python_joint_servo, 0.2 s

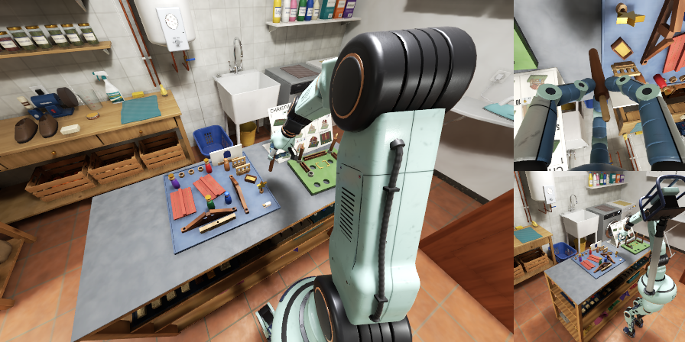R joints 25 17 105 28 41 -98, 497 -165 187, 32 13 -94, 54 79 29, 13, tips 0 -14 145, 14 8 146, -11 6 145. Torso joints 292. Base. Camera 41 171 684, 60 -33 -73, -48 -87 0
arm.servo_j([0.443, 0.302, 1.831, 0.482, 0.710, -1.718])
arm.gripper.move(0.013)
arm.move_thumb(0.000, -0.014, 0.145)
arm.move_index(0.014, 0.008, 0.146)
arm.move_middle(-0.011, 0.006, 0.145)
torso.move(0.292)
base.move(0.000, 0.000, 0.000)

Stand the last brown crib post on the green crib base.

arm.servo_j([0.563, 0.323, 1.785, 0.465, 0.784, -1.799])
arm.gripper.move(0.000)
arm.move_thumb(0.000, -0.007, 0.142)
arm.move_index(0.000, -0.002, 0.137)
arm.move_middle(-0.002, 0.005, 0.141)
